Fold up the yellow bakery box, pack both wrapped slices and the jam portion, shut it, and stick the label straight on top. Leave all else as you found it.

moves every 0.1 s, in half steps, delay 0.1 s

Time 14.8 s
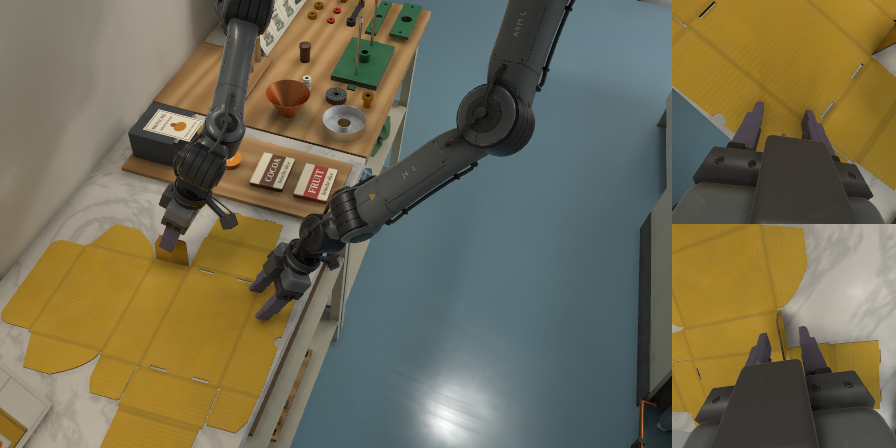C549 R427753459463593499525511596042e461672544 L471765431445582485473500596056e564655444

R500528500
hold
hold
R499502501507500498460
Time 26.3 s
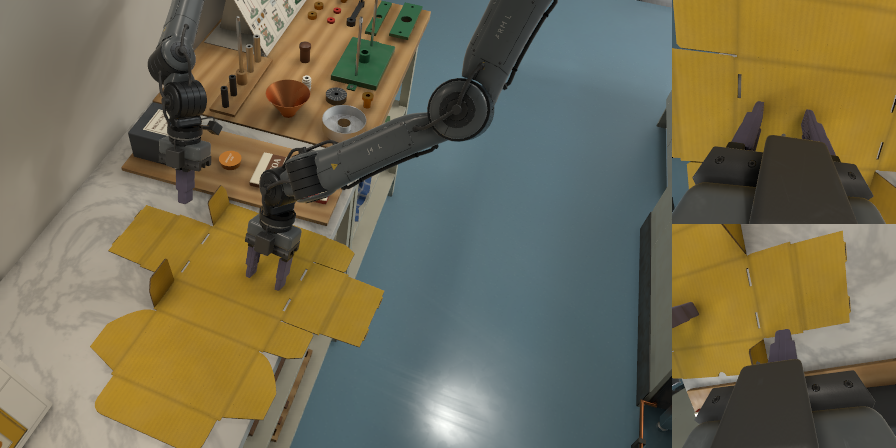C549 R427753485495591460408511537000e434662587 L474766446485594469410500544056e554663459

R405510482499502510500
R406510483500502508500
R407510482500500508500
R412514483499500510500
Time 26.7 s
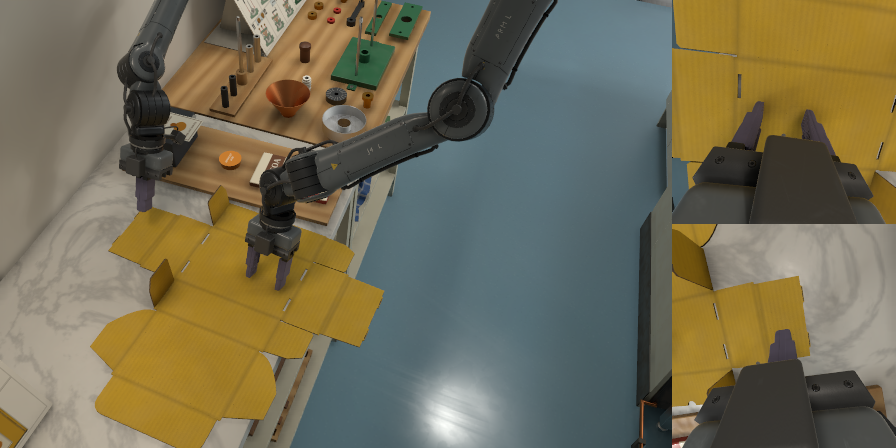C549 R406755480488591460407505537000e431661578 L474766446485594469410500544056e554663459

R432526488500502508500
R456540494
R482544499500500503500
R497538503
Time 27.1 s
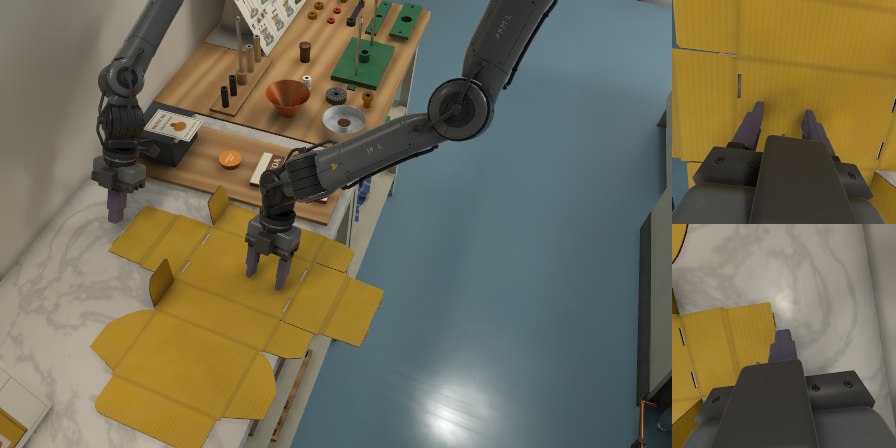C549 R392762477484590459407501537000e430661567 L474766446485594469410500544056e554663459

R503524503
R504512501
R511506500
R517502497
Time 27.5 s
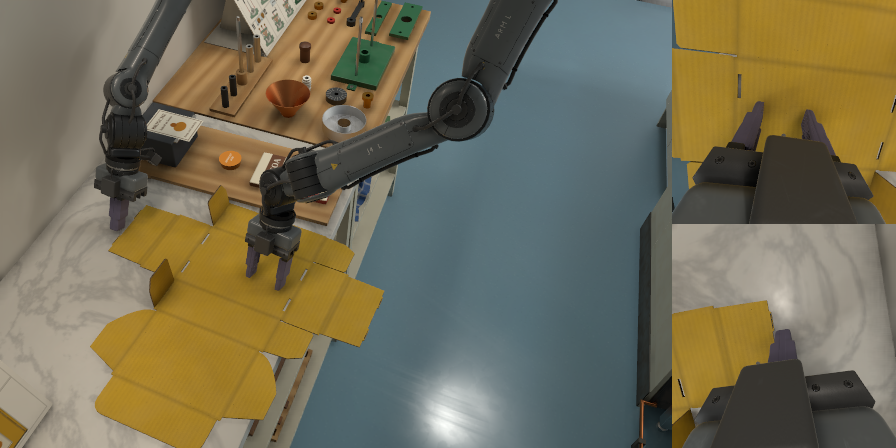C549 R393766477483590459407500538000e432662563 L474766446485594469410500544056e554663459

R513496498
R508488500
R507482501498500493500
R508478500495500487500
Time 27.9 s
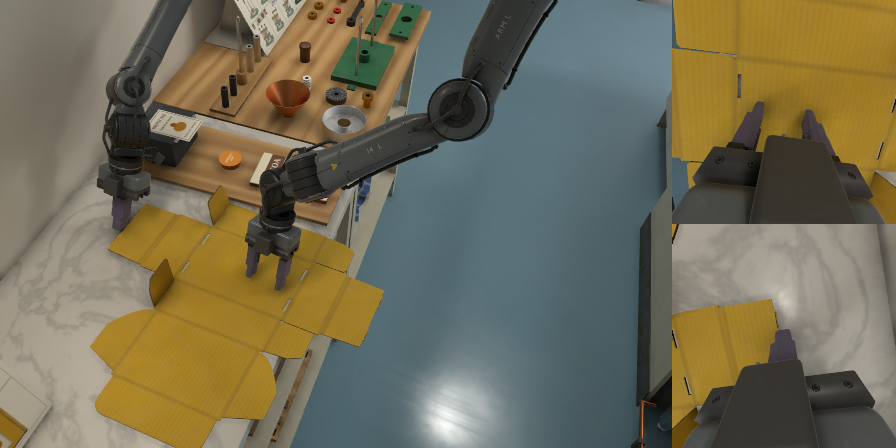C549 R395765476483590459407500538000e432662565 L474766446485594469410500544056e555663459

R513474498494498483500
R517470497492498479500
R521468495489500476500
R527470492489500473500e487490505
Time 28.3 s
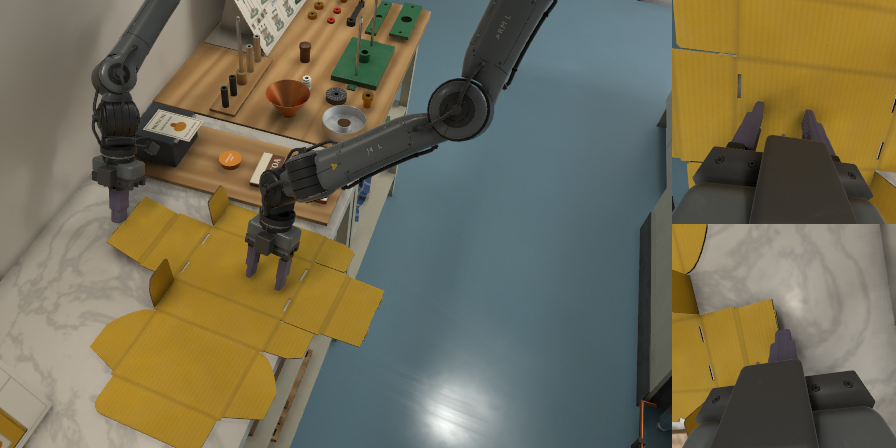C549 R396758476495589455408514537000e430661567 L474766446485594469410500544056e555663459

R532472489488500469500e487490496
R535478489488498469500
R535496489486498471500
R534514490488500472500
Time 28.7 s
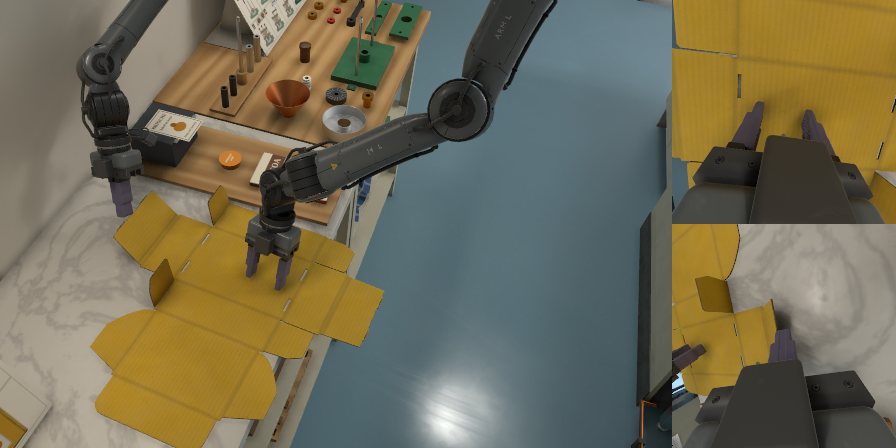C549 R401752474513584447413535535000e427659567 L474766446485594469410500544056e555663459

R532516489491500478500
R524502492495500485500
R527478492
R536460487
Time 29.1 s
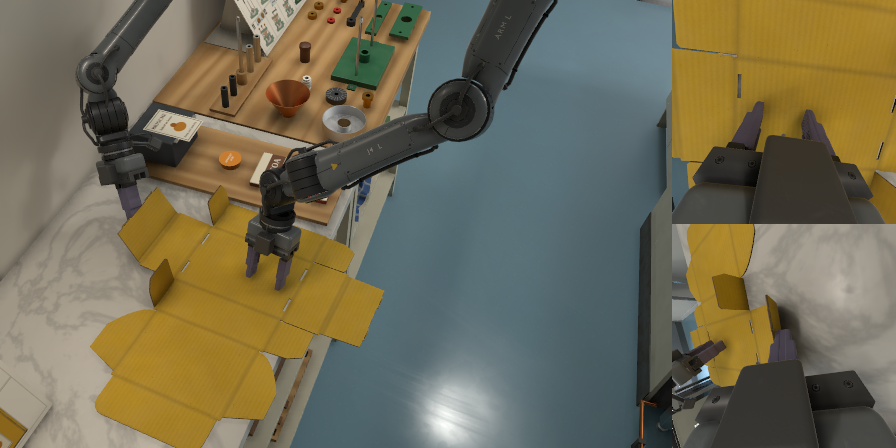C549 R407754472524578443420549533000e428659561 L474766446485594469410500544056e555663459

R543452486
R549452483
R559458478
R568466474500500503500
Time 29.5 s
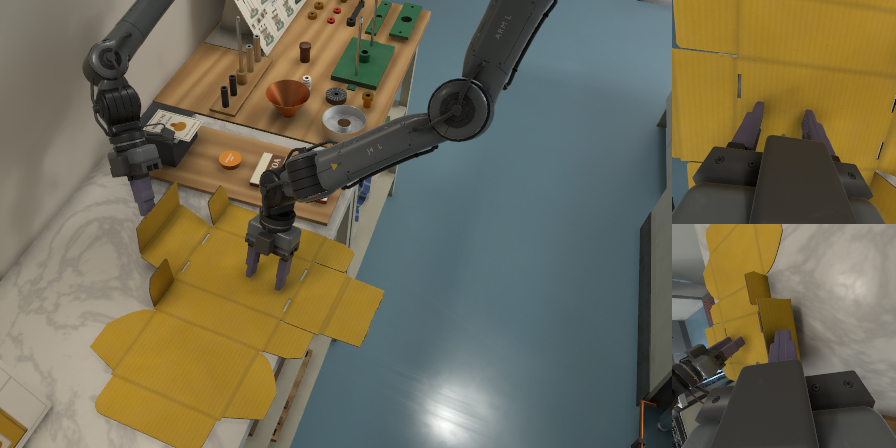C549 R417743468525578443419549533000e430661569 L474766446485594469410500544056e555663459

R578478469500500506500
R585492467503500508500
R589508466505500510500
R575518472505500510500
